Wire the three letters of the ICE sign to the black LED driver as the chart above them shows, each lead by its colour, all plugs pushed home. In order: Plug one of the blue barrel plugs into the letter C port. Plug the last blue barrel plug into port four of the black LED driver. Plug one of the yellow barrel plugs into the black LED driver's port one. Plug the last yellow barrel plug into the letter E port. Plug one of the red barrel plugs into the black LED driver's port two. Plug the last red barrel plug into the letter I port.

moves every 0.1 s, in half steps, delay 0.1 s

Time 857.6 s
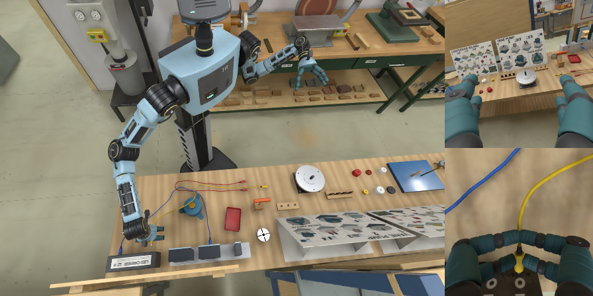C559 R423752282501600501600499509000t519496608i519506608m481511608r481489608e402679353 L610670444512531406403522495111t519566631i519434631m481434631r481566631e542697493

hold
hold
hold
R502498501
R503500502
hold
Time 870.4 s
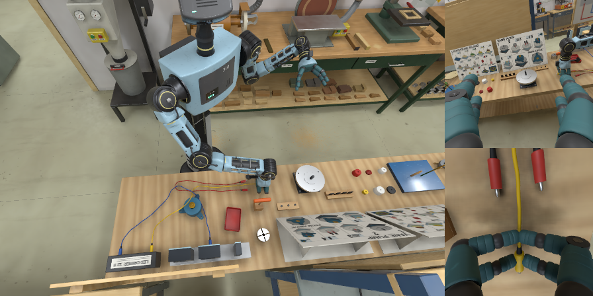C559 R552754347502600499501501600000t519495607i519506607m481511607r481490607e475690352 L611670444512531406403522495111t519566631i519434631m481434631r481566631e542697493

R383418499490536460500
R361436485488542456500e293528492
R351448478488546456500
R349456471490550460500
R351462468492552467500
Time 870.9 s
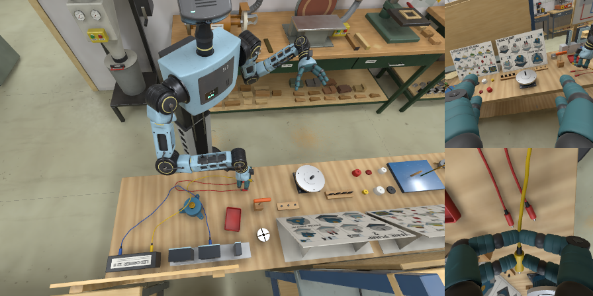C559 R527741344529595486531504595000t519495607i519506607m481511607r481490607e435695350 L610670444512531406403522495111t519566631i519434631m481434631r481566631e542697493

R354464465496554479500
R356466462500556490500
R358470456503558500500e383428509
R363478447505560504500e397424510
R369488431504562505500e414426511
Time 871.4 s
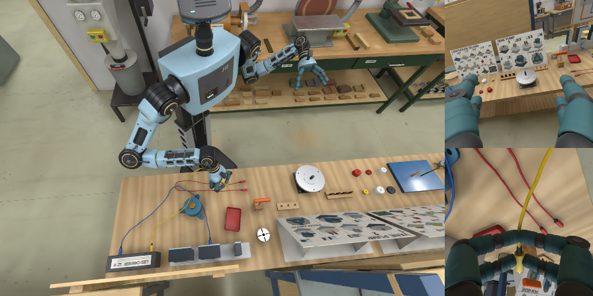C559 R498735336529592474565501576000t519495607i519506607m481511607r481490607e406682352 L610670444512531406403522495111t519566631i519434631m481434631r481566631e542697493

R379498414502562504500e431432508
R391506398505560506500e454450505
R401512385513558510500
R410518377522556511500
R415524373528556513500
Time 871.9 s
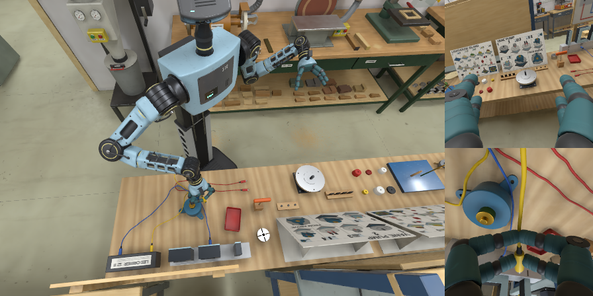C559 R474737313512596474591500541000t519495607i519506607m481511607r481490607e397671353 L610670444512531406403522495111t519566631i519434631m481434631r481566631e542697493

R422532371535552514500
R429542371539546512500
R442550384537538508500
R456558402529532504500
R473556430519522502500
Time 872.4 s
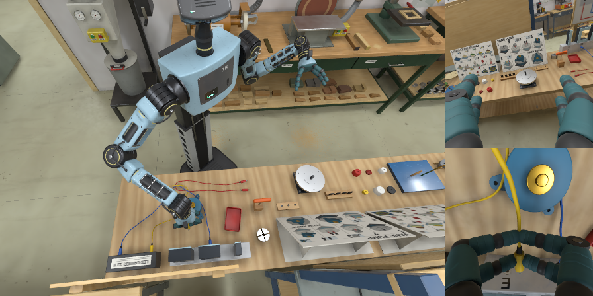C559 R462747290501600497599499513000t519495607i519506607m481511607r481490607e405674344 L610670444512531406403522495111t519566631i519434631m481434631r481566631e542697493

R485548454510514503500
R492530477
hold
R498506499
hold
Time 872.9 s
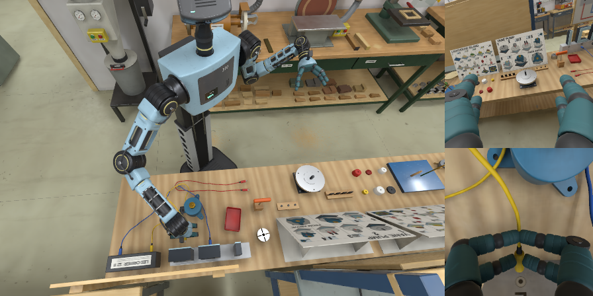C559 R460752286500600500600500508000t519495607i519506607m481511607r481490607e411677341 L610670444512531406403522495111t519566631i519434631m481434631r481566631e542697493

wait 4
R499498502
hold
hold
R500502493
R502504484
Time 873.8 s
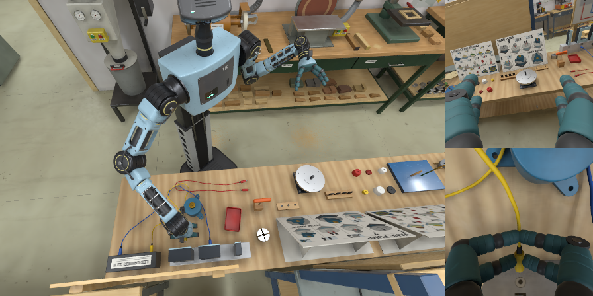C559 R460752285500600500600500508000t519495607i519506607m481511607r481490607e412678341 L610670444512531406403522495111t519566631i519434631m481434631r481566631e542697493

R502504477
R504502475
R502500477
R502498481
R499498484
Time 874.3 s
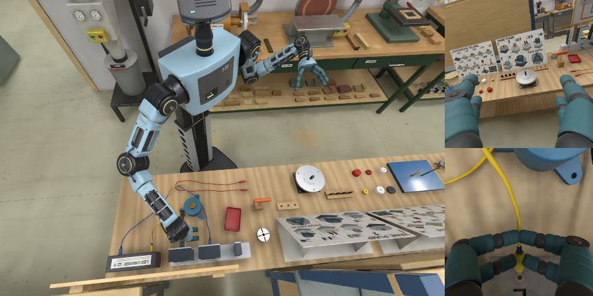C559 R461753280500600500600500508000t519495607i519505607m481511607r481490607e416678339 L610670444512531406403522495111t519566631i519434631m481434631r481566631e542697493

R500498487
R501498486
R501498486
R500498483
R499498482
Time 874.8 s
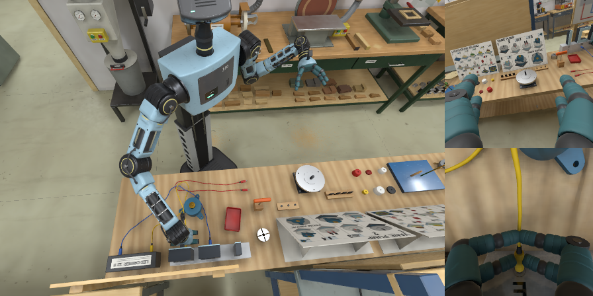C559 R461753278500600500600500508000t519495607i519505607m481511607r481490607e418679338 L610670444512531406403522495111t519566631i519434631m481434631r481566631e542697493

R500500480
R500500480
R500500483
hold
hold
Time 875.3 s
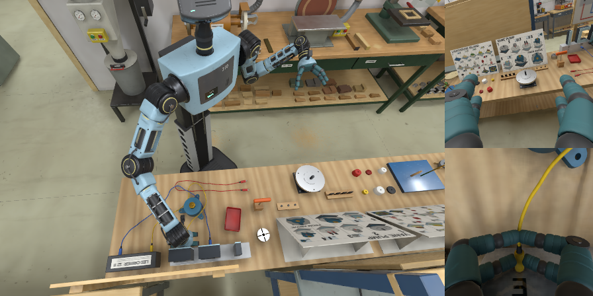C559 R462753277500600500600500508000t519495607i519505607m481511607r481490607e419679337 L610670445512531406403522495111t519566631i519434631m481434631r481566631e542697493

hold
hold
R498498496
R498498503
hold
R498498503501500498500
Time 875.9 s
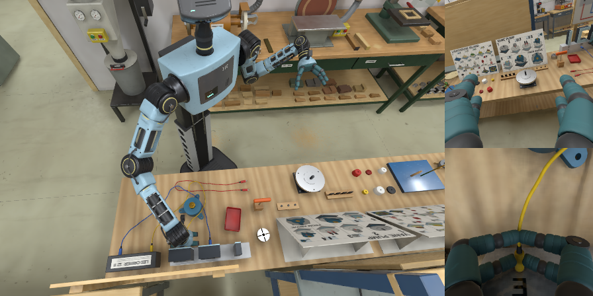C559 R462753277500600499600500508000t519495607i519505607m481511608r481490607e418679337 L610670444512531406403522495111t519566631i519434631m481434631r481566631e542697493

hold
R499498502
hold
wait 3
Rm500484487
hold
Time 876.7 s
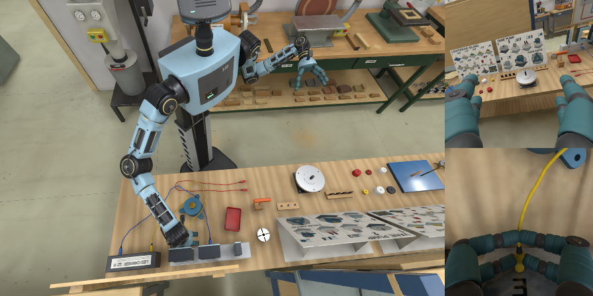C559 R462753277500600500600500509000t519495607i519506607m481511608r481490607e418679337 L610670444512531406403522495111t519566631i519434631m481434631r481566631e542697493

Rt500508494i500487489m500486489r500513489
Rt500498498i500498496m500495495r500504495
Rt500489501i500511501m500505500r500493500
Rt500485502i500515502m500509502r500490502
Rt500485502i500516502m500510502r500489502
Rt500492501i500509501r500493501
Ri500503500m500503500r500497500
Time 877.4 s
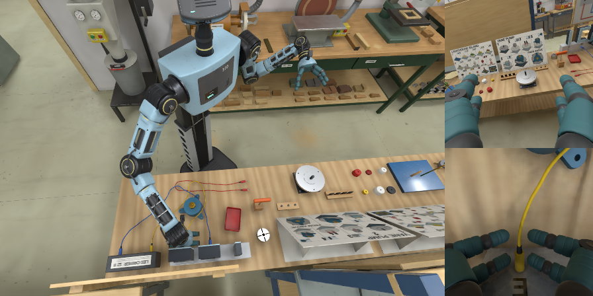C559 R461753277500600500600500508027t519478609i519522609m481522609r481479609e418678337 L610670444512531406403522495111t519566631i519434631m481434631r481566631e542697493

hold
R499490504t500501500
R500470507
R510450523491492498500
R532432547475480494500e438478526
R558434576460466490500
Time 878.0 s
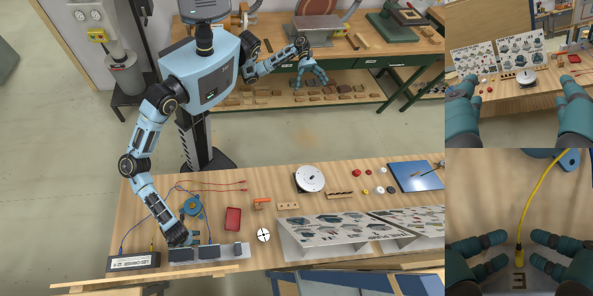C559 R462748278501600498599500510026t519479609i519521609m481521609r481479609e413676339 L610670444512531406403522495111t519566631i519434631m481434631r481566631e542697493

R582442594445456486500
R598456606441446485500
R609466612444438488500
R615476614456432492500
R616482612472428497500
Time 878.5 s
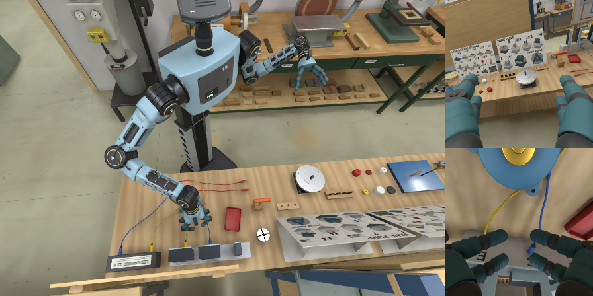C559 R480738296514592464590503543026t519479609i519521609m481521609r481479609e403674346 L610670444512531406403522495111t519566631i519434631m481434631r481566631e542697493

R616488612486424502500e532530497
R614492611492422507500
R614498611496422509500
R614502611502422511500
R615506609505424514500
